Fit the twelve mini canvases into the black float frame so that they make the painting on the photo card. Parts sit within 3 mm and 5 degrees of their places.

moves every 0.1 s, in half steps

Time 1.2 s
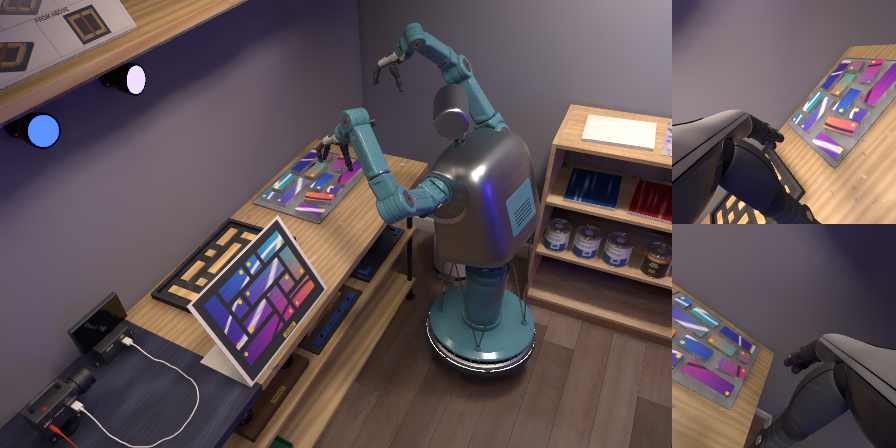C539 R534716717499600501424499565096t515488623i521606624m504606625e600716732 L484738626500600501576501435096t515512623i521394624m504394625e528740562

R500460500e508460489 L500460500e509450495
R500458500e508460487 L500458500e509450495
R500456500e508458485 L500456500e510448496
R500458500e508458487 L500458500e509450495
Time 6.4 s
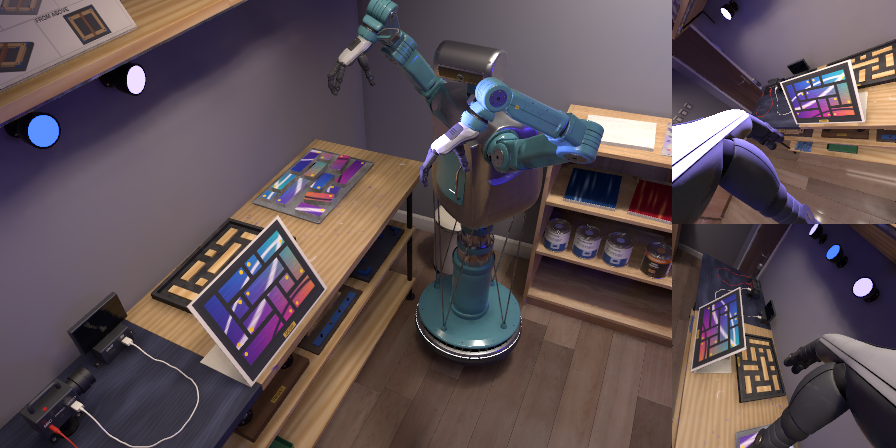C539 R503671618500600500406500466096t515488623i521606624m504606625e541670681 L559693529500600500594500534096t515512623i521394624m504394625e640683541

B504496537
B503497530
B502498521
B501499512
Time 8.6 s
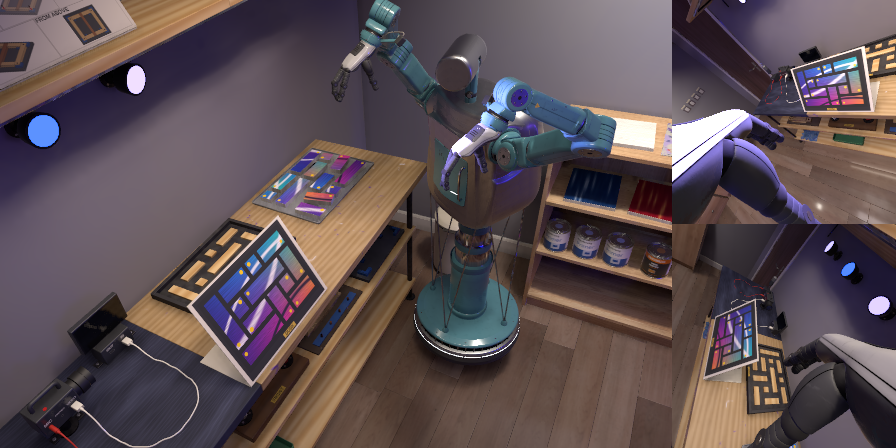C539 R506671610500600500409500458096t515488623i521606624m504606625e538670675 L568693526500600500591500542096t515512623i521394624m504394625e650683545

E409514
E440509
hold
hold
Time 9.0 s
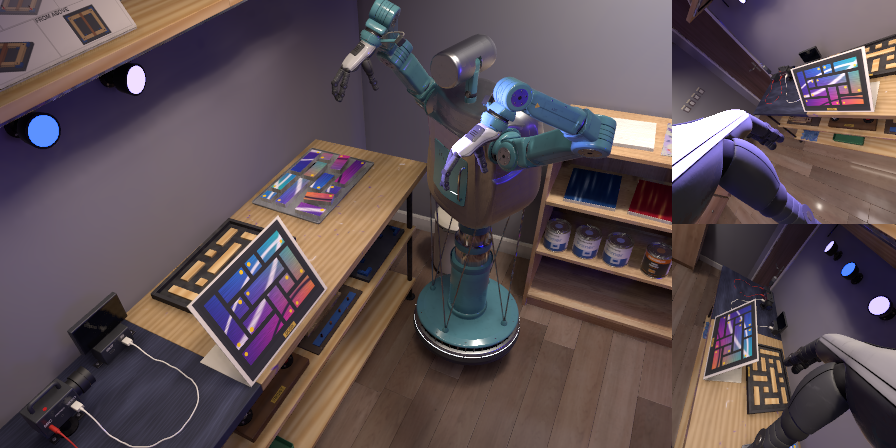C539 R506671610500600500409500458096t515488623i521606624m504606625e538670675 L568693526500600500591500542096t515512623i521394624m504394625e650683545

hold
hold
hold
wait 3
R500502494498498499500
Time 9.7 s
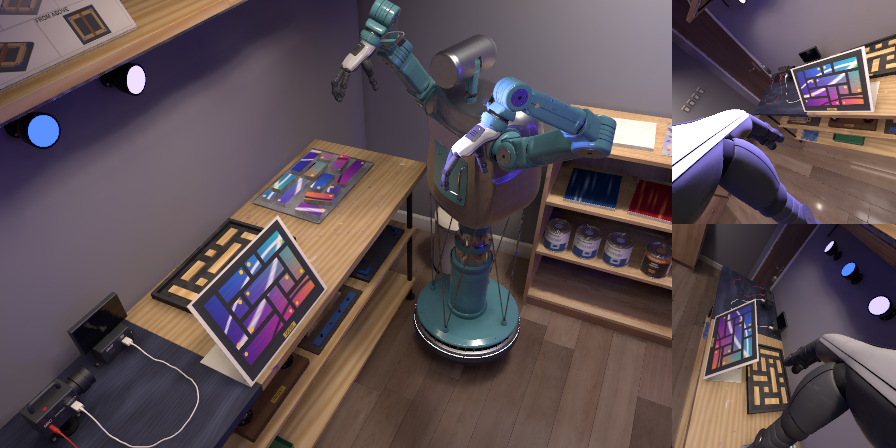C539 R506671609500600500409500458096t515488623i521606624m504606625e538670675 L568693526500600500591500542096t515512623i521394624m504394625e650683545

R503508484495494496500
R505514473490492494500
R507520461485488490500
R510524451479484485500
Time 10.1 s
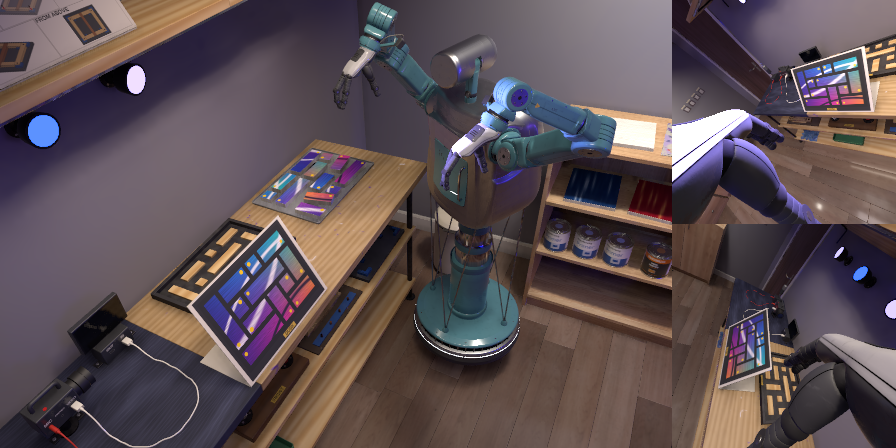C539 R507674603507599492413502451096t515488623i521606624m504606625e535671675 L568693526500600500591500542096t515512623i521394624m504394625e650683545

R518528442476480479500e472518505
R528528434472478474500e472520505
R539526430466478469500e464526506
R547522430461478459500e454534508
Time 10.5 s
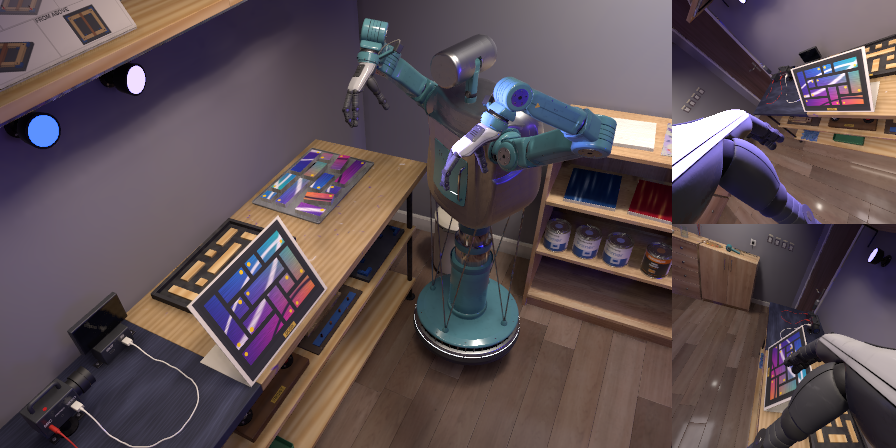C539 R515680588529592474422506437096t515488623i521606624m504606625e529676675 L568693526500600500591500542096t515512623i521394624m504394625e650683545

R554514433458478451500e451540508
R563502438454480443500e450546510
R570488449454482431500e448552511
R567472462453484423500e447558513
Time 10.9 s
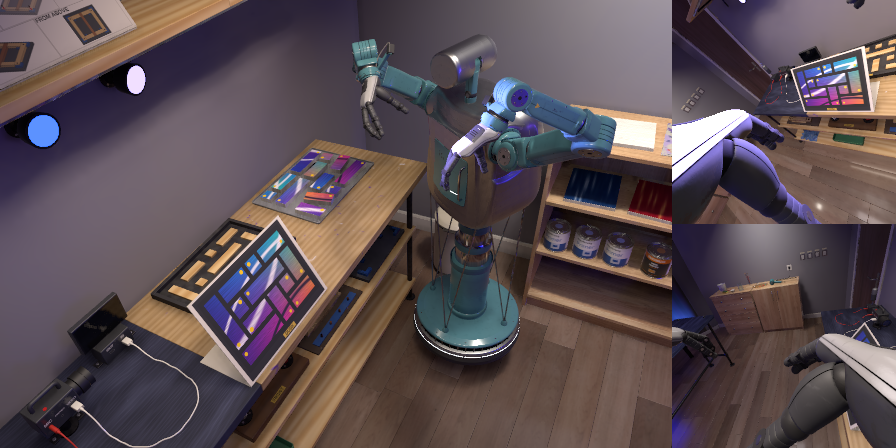C539 R530678575568558456437516424096t515488623i521606624m504606625e519685677 L568693526500600500591500542096t515512623i521394624m504394625e650683545

R556456477455486414500e449564514
R546444492459486404500e452570517
R533434507464488395500e456570515
R513432519469490389500e459578517
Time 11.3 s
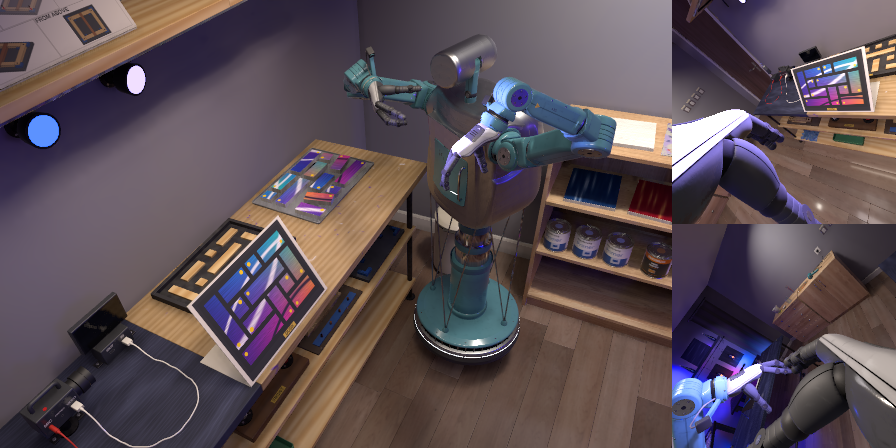C539 R540663575589488456461529413096t515488623i521606624m504606625e509698680 L568693526500600500591500542096t515512623i521394624m504394625e650683545

R488434529475490381500e464580514
R460446537482490377500e467584520
R434464541489490375500e473582519
R417486542494486371500e479584519
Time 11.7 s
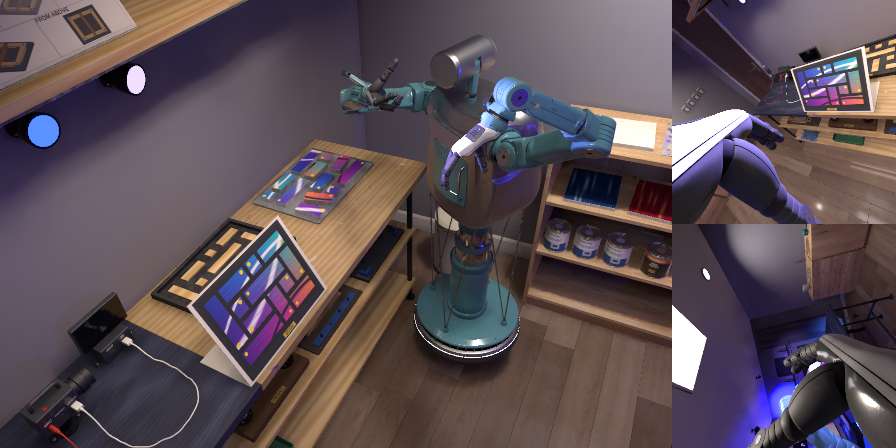C539 R528650583547419466499538408096t515488623i521606624m504606625e502715684 L568693526500600500591500542096t515512623i521394624m504394625e650683545

R418508540500482368500
R426534534508476367500
R437558530511472370500
R451584526517472375500
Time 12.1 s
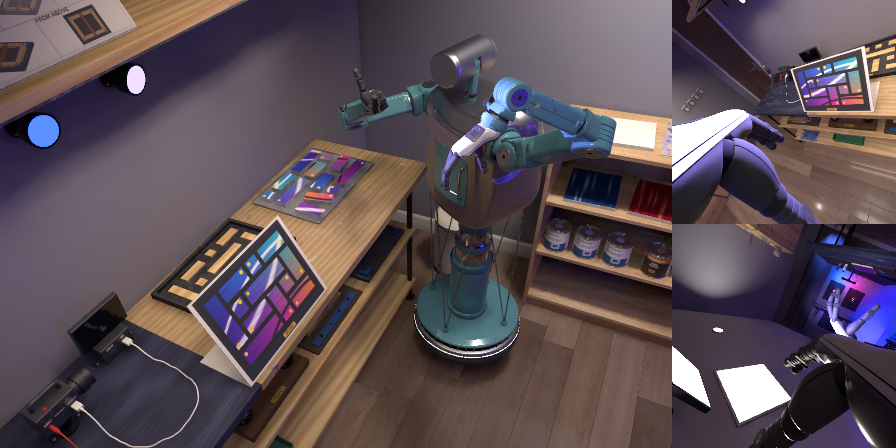C539 R510659590467415460547522415096t515488623i521606624m504606625e500732687 L568693526500600500591500542096t515512623i521394624m504394625e650683545

R469608524525474382500e505572512
R476630525529478386500e508574515
R451660532534490390500e512584529
R411688545534508395500
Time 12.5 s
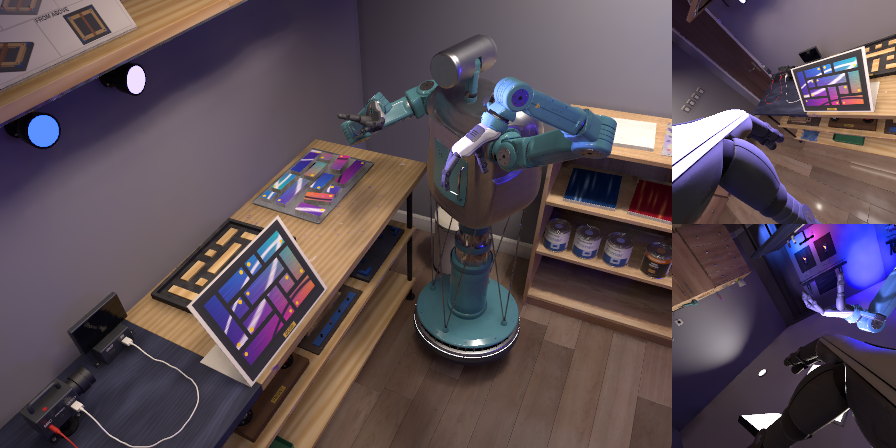C539 R500691595424474440563492423096t515488623i521606624m504606625e501748691 L568693526500600500591500542096t515512623i521394624m504394625e650683545

R394702559535522404500
R408704571533528412500e525580563
R434694580532528420500e530574560
R458682583531528427500e533562557
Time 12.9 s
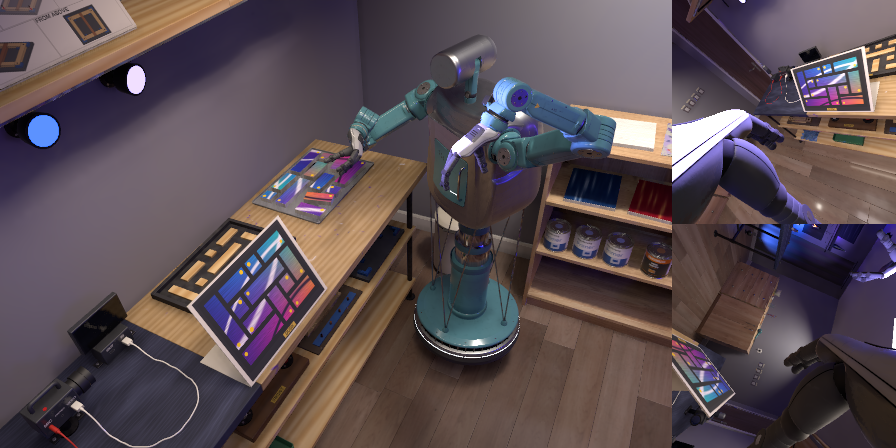C539 R482736611418539457538480410096t515488623i521606624m504606625e506765705 L568693526500600500591500542096t515512623i521394624m504394625e650684545

R478664587530528434500e533548554
R494644584529526441500e531540550
R505624580526524448500e529534546
R513606574522522456500e527528542
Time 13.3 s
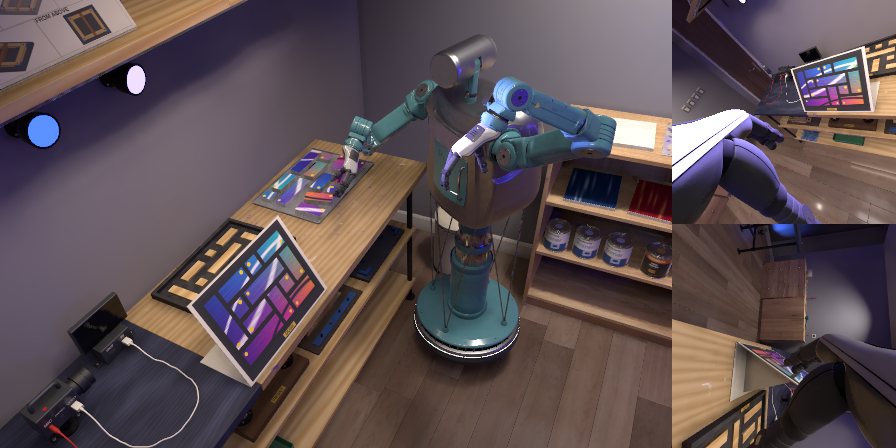C539 R482767630436575482514488402096t515488623i521606624m504606625e513775716 L568693526500600500591500542096t515512623i521394624m504394625e650683545

R515586566521518463500e524522534
R517568554518514470500
R515552544514512478500
R512536532511510484500
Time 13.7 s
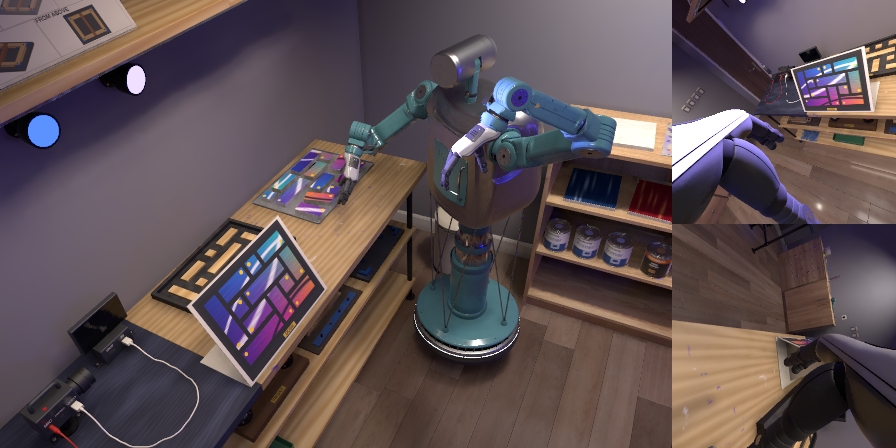C539 R486781641452588497502498400096t515488623i521606624m504606625e518778723 L568693526500600500591500542096t515512623i521394624m504394625e650683545

R507520519506506490500
hold
hold
hold
hold
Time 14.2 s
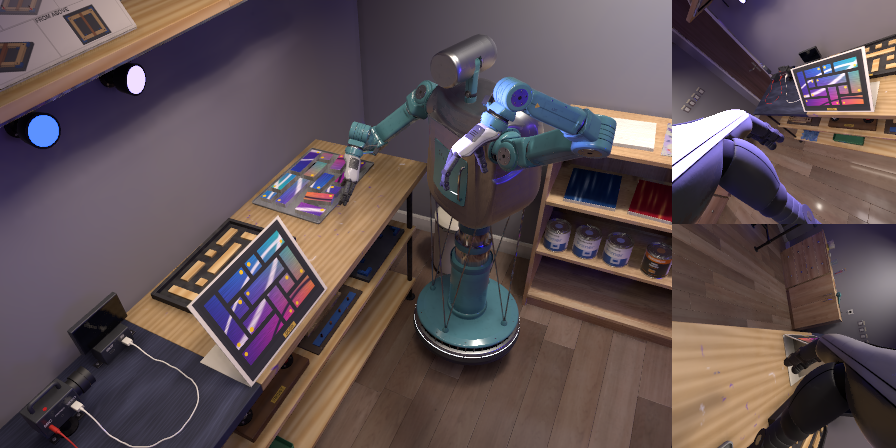C539 R487783643454589499501500400096t515488623i521606624m504606625e518779724 L568693526500600500591500542096t515512623i521394624m504394625e650683545

hold
Ri499500500m500496500
Ri498500500m500476497
Ri496500500m501449480
Ri495500500m502445456
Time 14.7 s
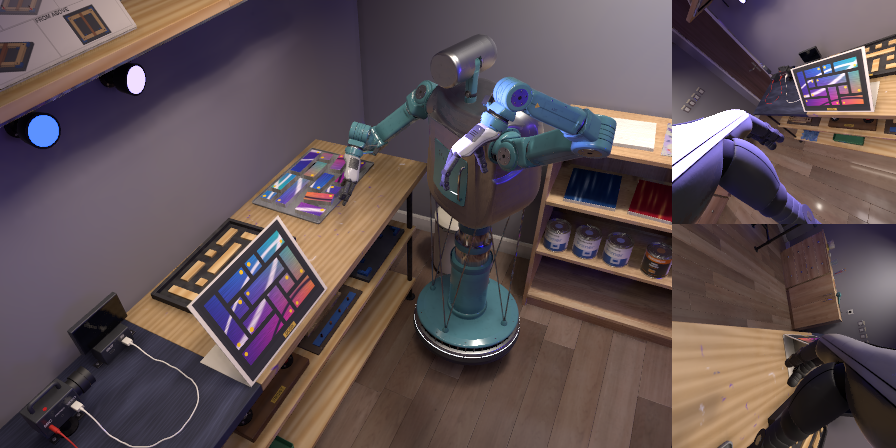C539 R487783643454589499501500400083t515488623i518605624m505566614e518779724 L568693526500600500591500542096t515512623i521394624m504394625e650683545

Rm501466457
Rm501488473
hold
Rm501499495
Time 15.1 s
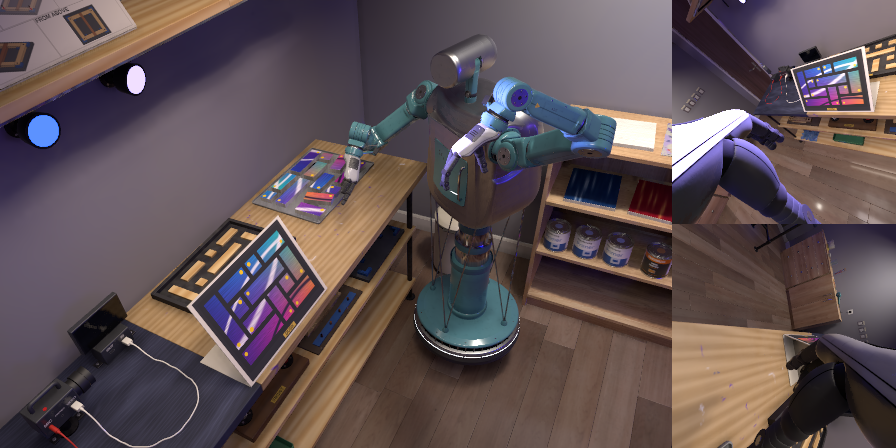C539 R487783643454589499501500400071t515488623i515604624m506544578e518779724 L568693526500600500591500542096t515512623i521394624m504394625e650683545

Rt500501501i500497501
R500504516500494500500t500507501i500492501m500500497
R499506536500488500500t500512502i500487501
R496510560500482500500t500513501
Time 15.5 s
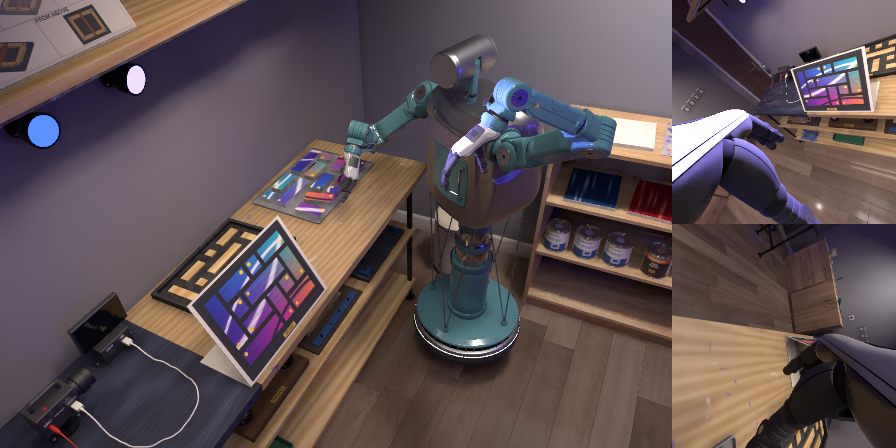C539 R486783648454589497506500400057t515495625i515592627m506544574e519778729 L568693526500600500591500542096t515512623i521394624m504394625e650683545

R496514578501476498500t500510500e529486586
R495516598501470498500i500494499
R495518614500464500500t500504498i500497499
R493520628500460500500i500496500e559448616
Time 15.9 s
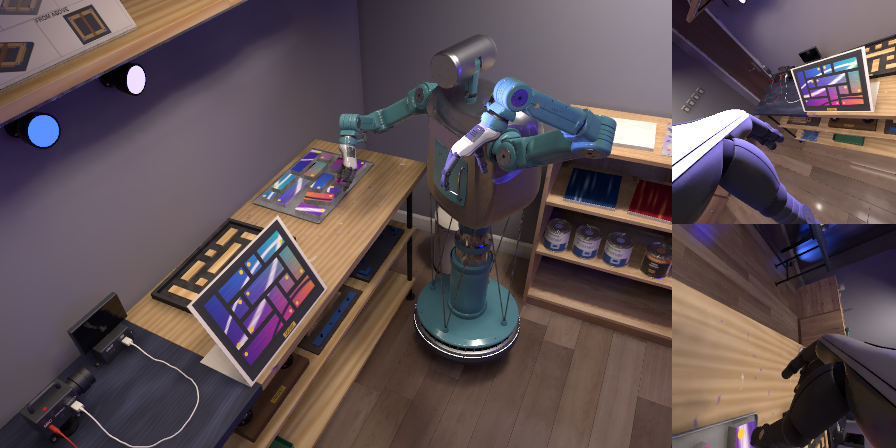C539 R485787669456589487529500404045t515505624i516586625m506544574e527772751 L568693526500600500591500542096t515512623i521394624m504394625e650683545

R492522638501456498500t500502500i499500500e561448597
R491522643501454498500t500506500i500494500m500500499e557456572
R491522643501454498500t500502500i500499500m500499500e546468550
R491524643501456498500t500505500i500497500
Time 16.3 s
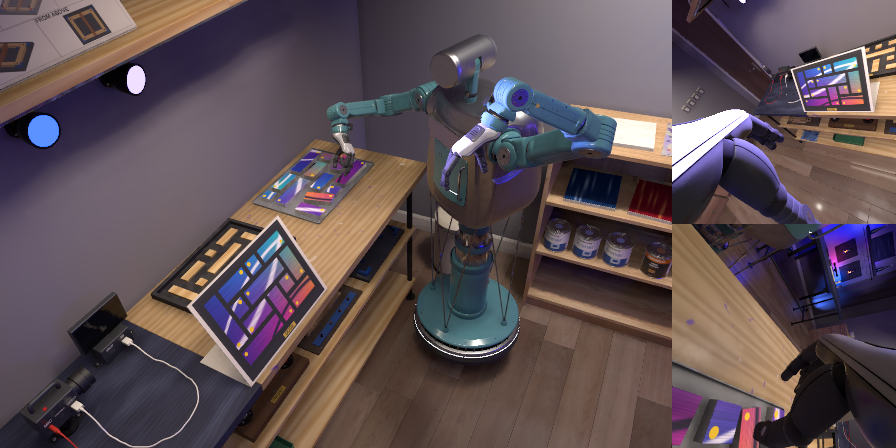C539 R484791698463589473559500419039t515509624i515583625m506543574e539763767 L568693526500600500591500542096t515512623i521394624m504394625e651683545

R491524643501456498500t499500500i500502500m500500501
R491524643503454500500
R492526641503454500500t500499500e487462512
R493530631503458497500e477448512
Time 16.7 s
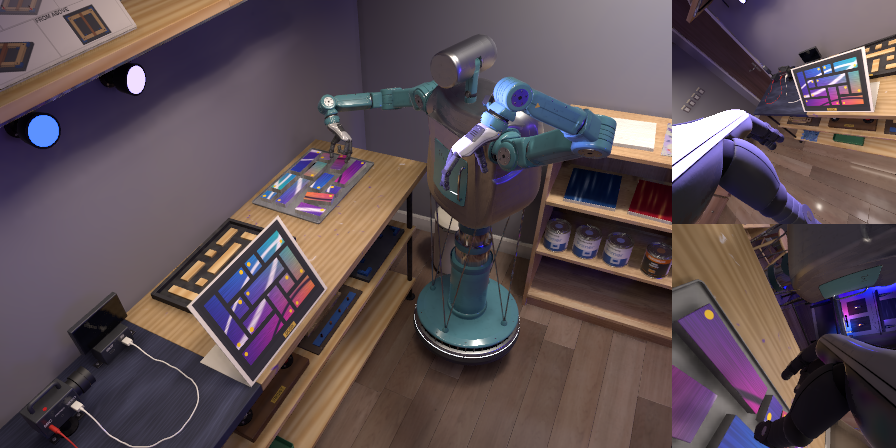C539 R482796727473588462582500442039t515509624i515584625m506543575e541758771 L568693526500600500591500542096t515512623i521394624m504394625e650683545

R495532617503462497500e469448505
R496536591504470498500e470464498
R498540567503478500500e477488490
R499538541503488500500
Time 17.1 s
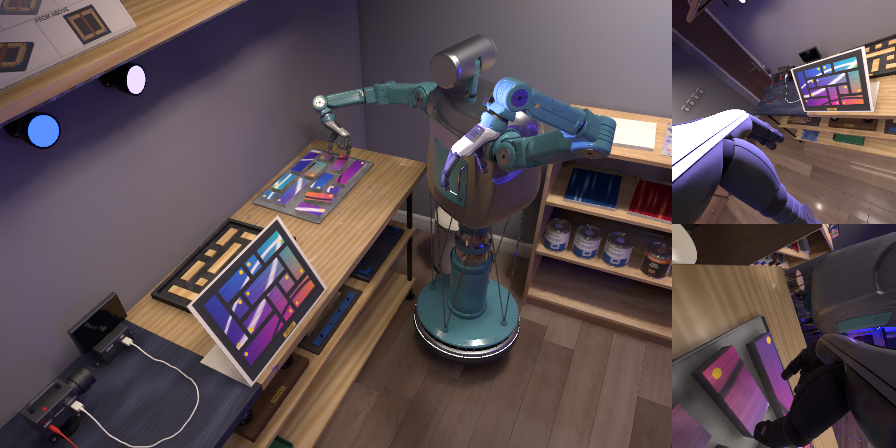C539 R481803744481588457591500459039t515509624i515584625m506544575e535750771 L568693526500600500591500542096t515512623i521394624m504394625e650684545

R502530520503494500500
R502520507
hold
hold
hold
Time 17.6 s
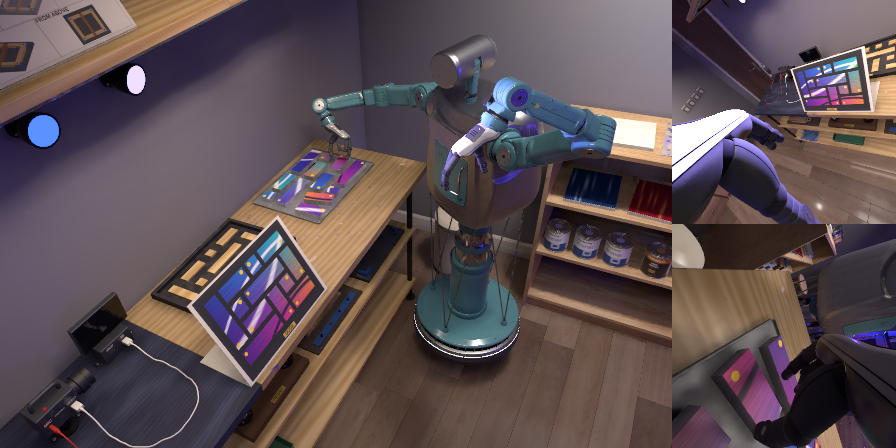C539 R481806746482589458592500461039t515509624i515584625m506544575e534752769 L568693526500600500591500542096t515512623i521394624m504394625e650683545

R503518497
R504534495501502498500
R504536495
R501526498t500503500i500497500
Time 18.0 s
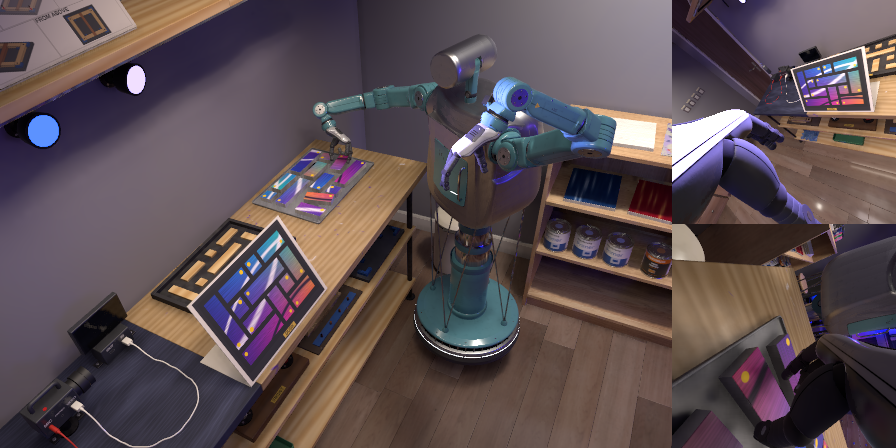C539 R482811745482589459592500460039t515509624i515584625m506544575e534755768 L568693526500600500591500542096t515512623i521394624m504394625e650683545

R500518500t500509500i500492500
R500512500t500502500i500498500
Rt500507500i500494500m500500498
Rt501512499i501489499m500500497
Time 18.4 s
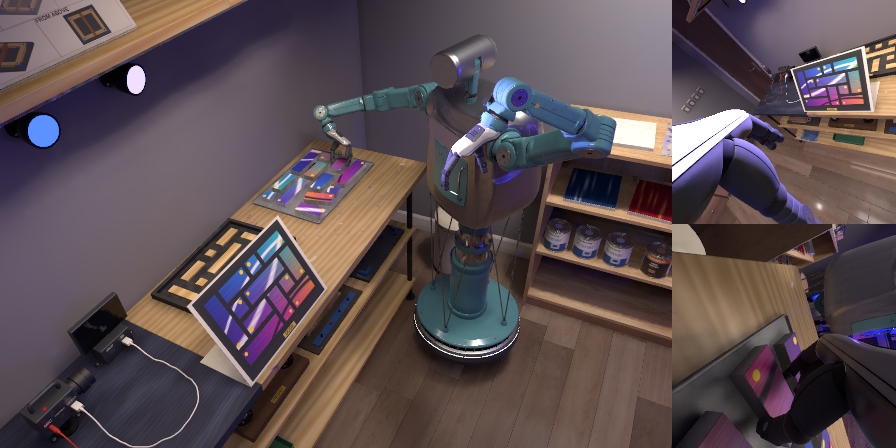C539 R482814745482589459592500460032t515514624i515579625m506544575e534756767 L568693526500600500591500542096t515512623i521394624m504394625e650683545

Rt501517498i501484498m500500497
R500498500m500500497
R500484500t501516497i502483497m500500497
R499464502t501516497m500500497
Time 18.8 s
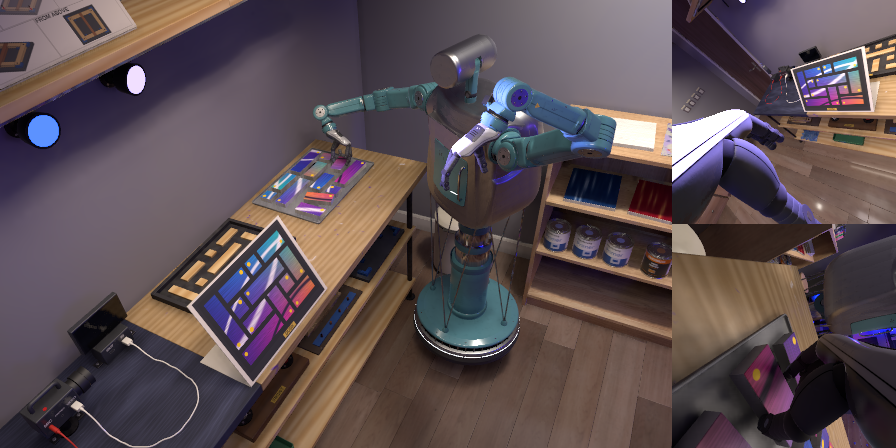C539 R482813745482589459592500460028t515517624i515577625m506544570e534756768 L568693526500600500591500542096t515512623i521394624m504394625e650683545

R490448502500506500500m500500497
R479442500500512500500i501483497m500500497
R463452500500520500500
R456470499500526500500m500500497
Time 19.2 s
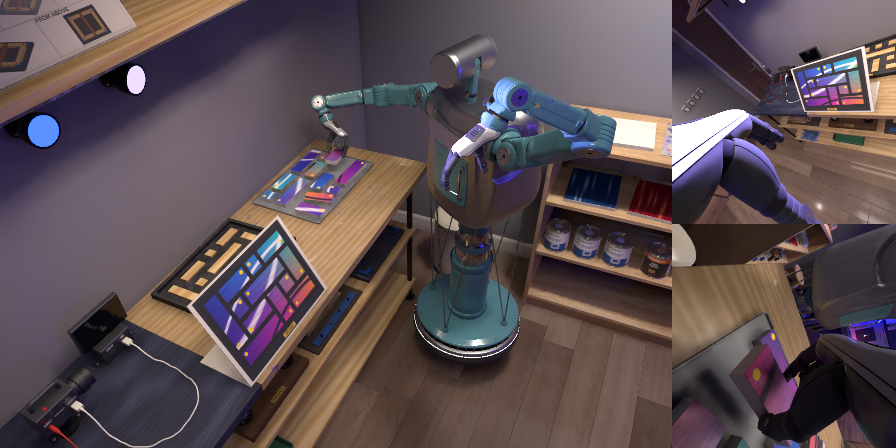C539 R477802745479589461588500452028t515518624i515577625m506544567e533752769 L568693526500600500591500542096t515512623i521394624m504394625e650683545

R463486500500524500500
R473494501500516500500m500500497
R487498500500508500500
Rm500501498
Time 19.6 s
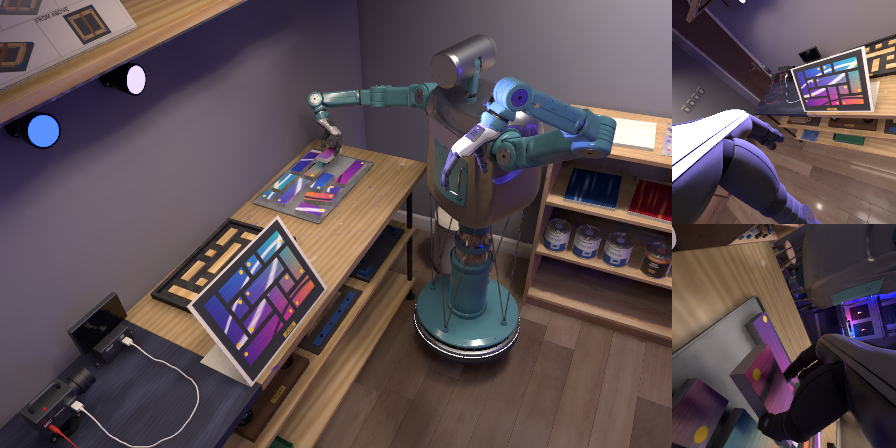C539 R471800745474590464581500442028t515518624i515577625m506544563e530752767 L568693526500600500591500542096t515512623i521394624m504394625e650683545

hold
hold
B501501503
B505502514
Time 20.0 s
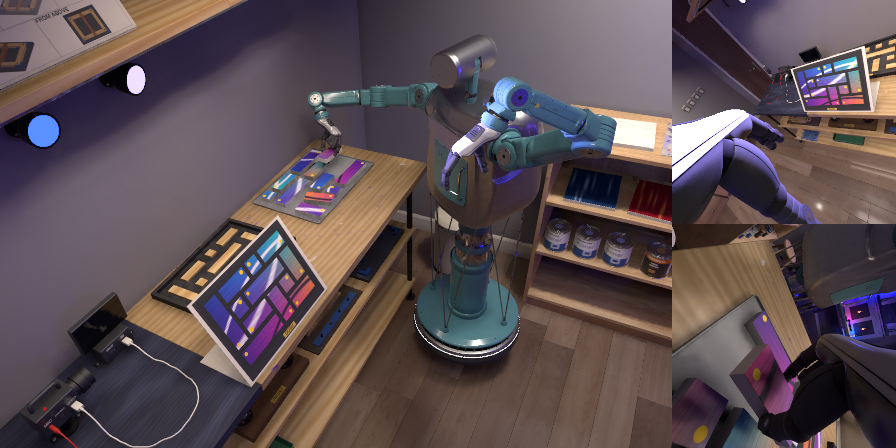C539 R471800745474589464581500442028t515518624i515577625m506545562e530752766 L568693526500600500591500542096t515512623i521394624m504394625e651683545

R500500500 B511504529
B517507543
B521509554
B523511563
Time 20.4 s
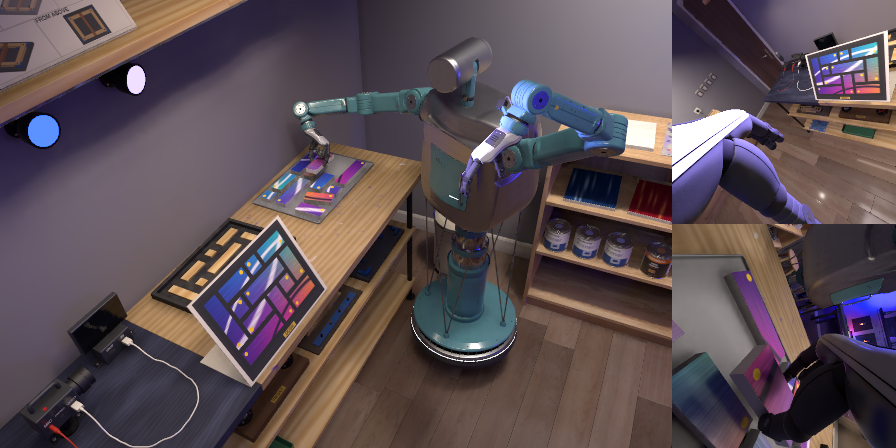C539 R457800722479589461588500452028t515518624i515577625m506545562e513752750 L580693516500600500585500553096t515512623i521394624m504394625e660683545

B525512569
B526512570
B525511568
B523510562
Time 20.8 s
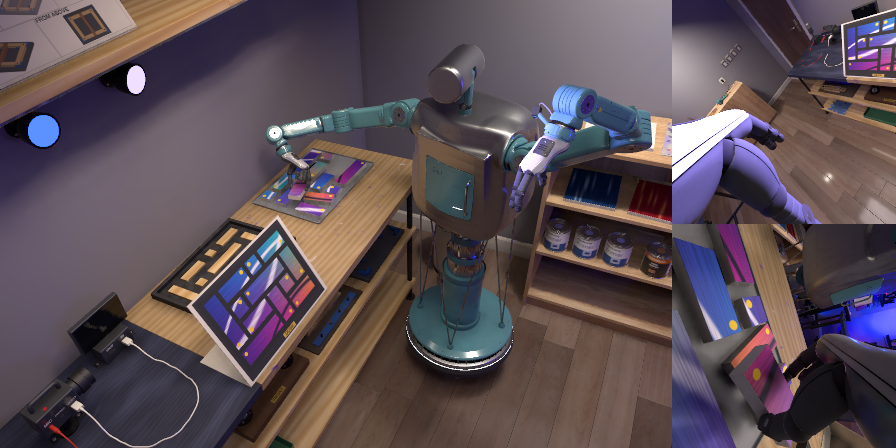C539 R440800677488590457596500472028t515518624i515577625m506545562e488752717 L604693503500600500572500570096t515512623i521394624m504394625e676683548

B520509554
B515507542
B510505529
B505502514
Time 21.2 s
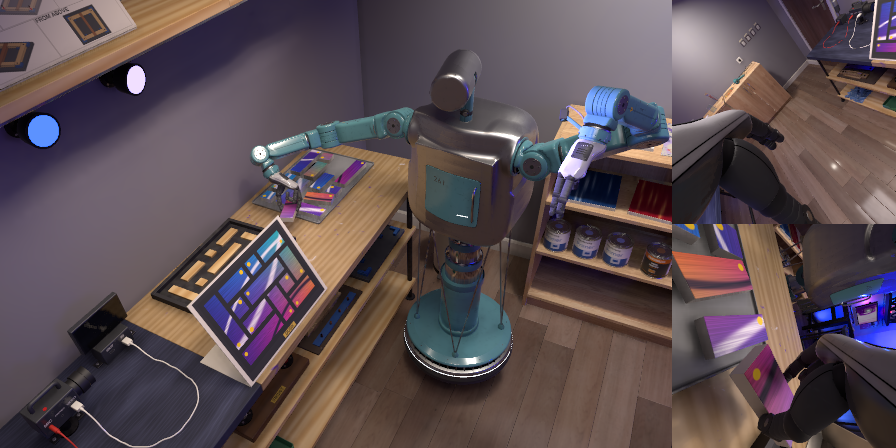C539 R434800648494590456599500485028t515518624i515577625m506545562e477752694 L621693497500600500562500579096t515512623i521394624m504394625e685683552

hold
R499500503498500501500
hold
hold
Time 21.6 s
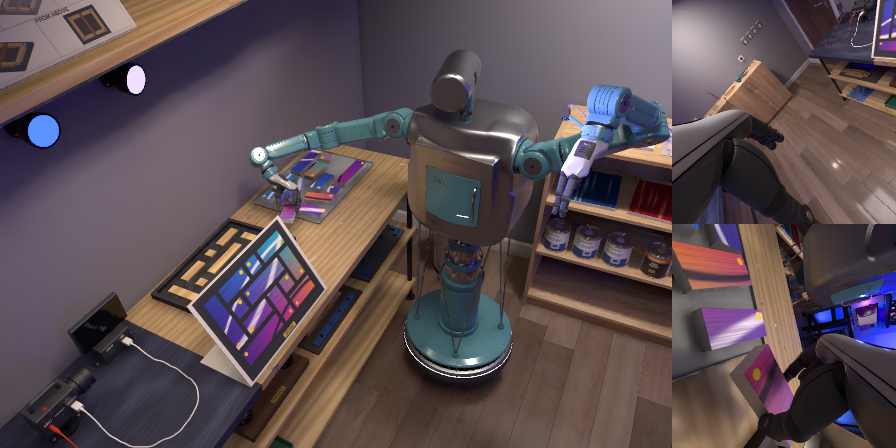C539 R434800648494589455599500486028t515518624i515577625m506545562e477752693 L621693497500600500561500579096t515512623i521394624m504394625e686683552

hold
hold
R500500500
hold
Rt500516497
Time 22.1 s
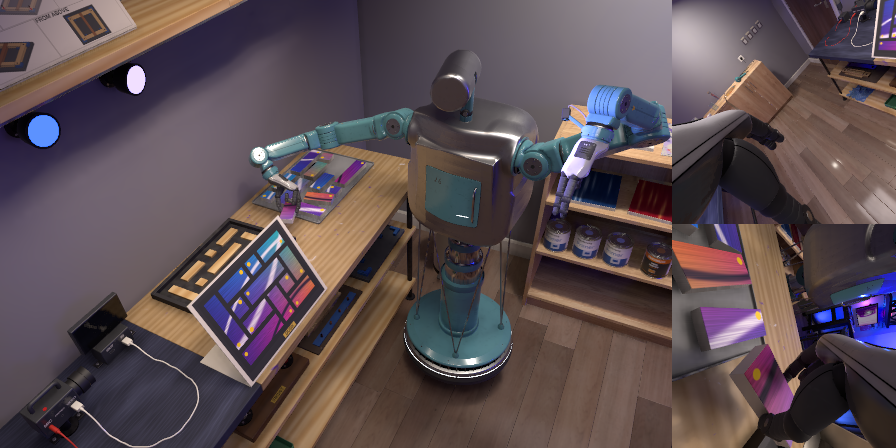C539 R434800647494589455599500486028t515518624i515577625m506545562e476752693 L621693497500600500561500579096t515512623i521394624m504394625e686683552

hold
R495500498500502500500
R483498490500512500500
R468496480498524501500
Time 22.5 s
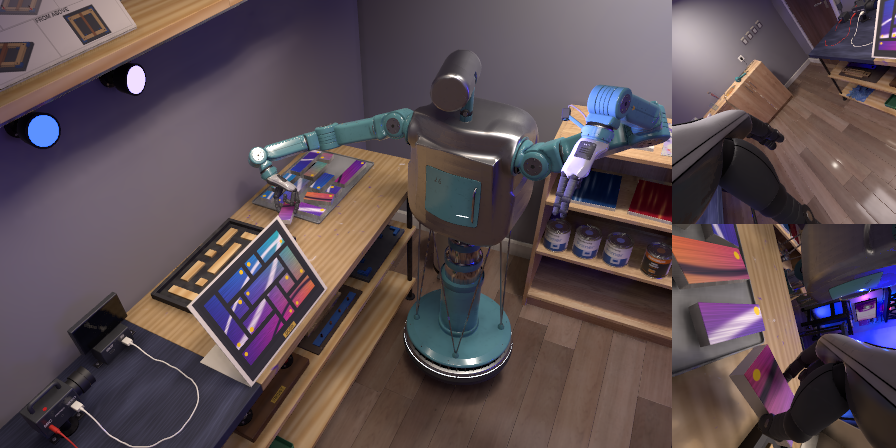C539 R432800646491589456598500480028t515518624i515577625m506545562e476752692 L621693497500600500561500579096t515512623i521394624m504394625e686683552

R455494473498534501500
R445494464500544500500
R436496453500556500500
R431498441500564500500
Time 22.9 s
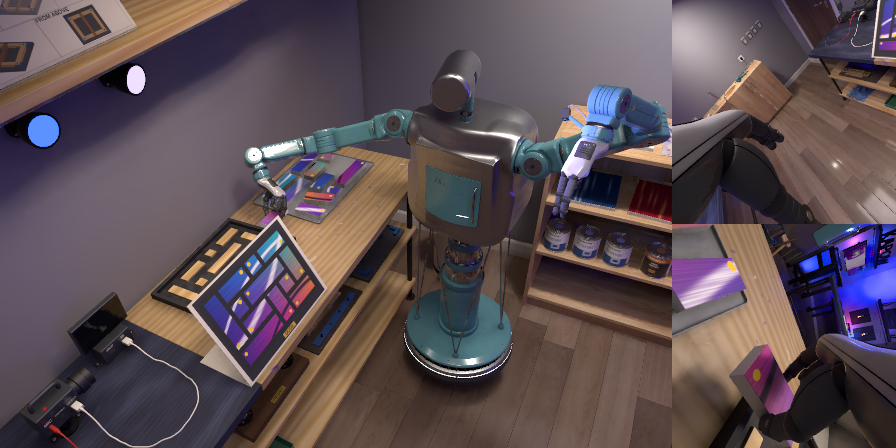C539 R419799637477589461585500448028t515518624i515577625m506545562e474754686 L621693497500600500561500579096t515512623i521394624m504394625e686683552

R431500435501570502500
R434500427501574502500
R442500424501576502500
R449500421501578502500
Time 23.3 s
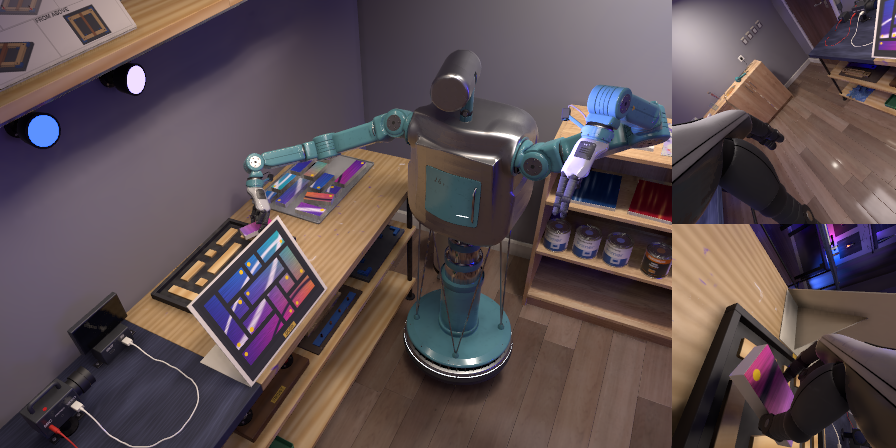C539 R405799623461590480547501412028t515518624i515577625m506545562e474757681 L621693497500600500561500579096t515512623i521394624m504394625e686683552

R460500417499578503500
R469498413499576503500
R479500409499576503500
R487502408497574503500
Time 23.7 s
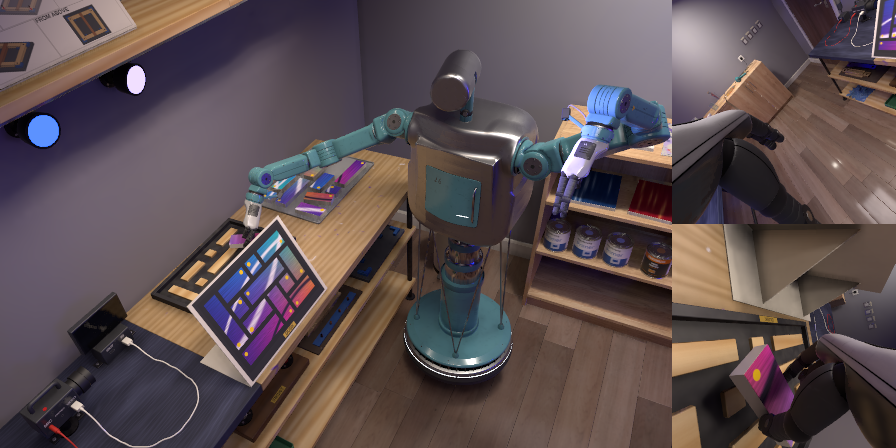C539 R399800606456590504493501400028t515518624i515577625m506545562e474760675 L621693497500600500561500579096t515512623i521394624m504394625e686683552

R495504412497568503500
R500510425499558503500
R503522443499542503500
R504530462499528503500
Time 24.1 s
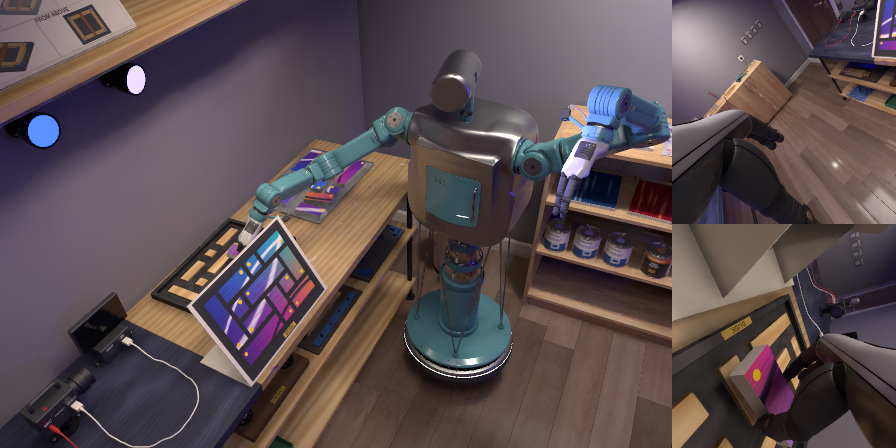C539 R399803592460589519457500410028t515518624i515577625m506545562e474764660 L621693497500600500561500579096t515512623i521394624m504394625e686683552

R501530482501514502500
R500524496
hold
hold
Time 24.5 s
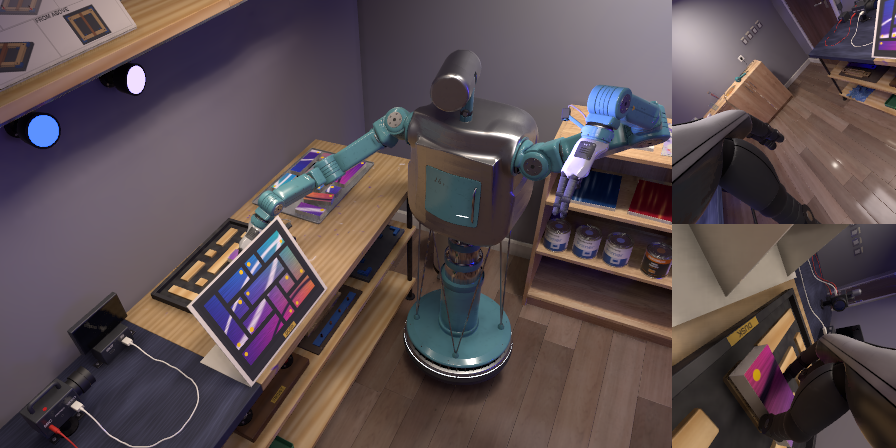C539 R399807591460589521454500411028t515518624i515577625m506545562e476766656 L621693497500600500561500579096t515512623i521394624m504394625e686683552

hold
R501502502
R501506502498500501500
R501510502497500499500
R499510503497500499500
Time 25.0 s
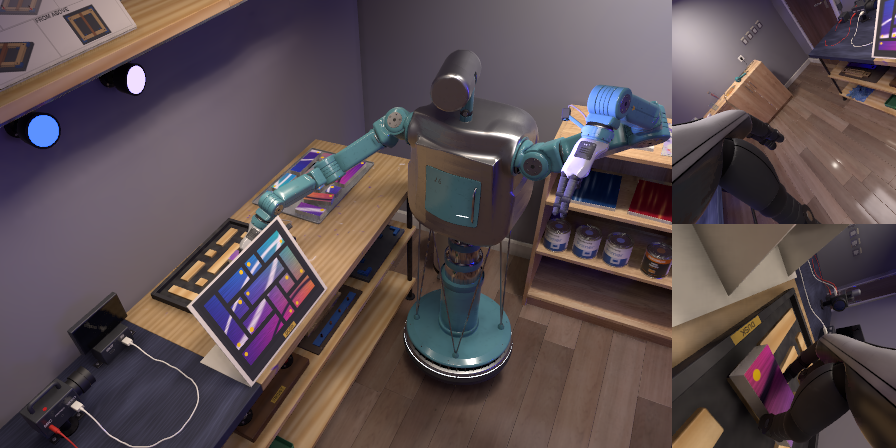C539 R399808591460589520454499411028t515518624i515577625m506545562e476767657 L621693497500600500561500579096t515512623i521394624m504394625e686683552

R499510503497500499500
R499512503497500499500
R499512503497500499500
R501512502
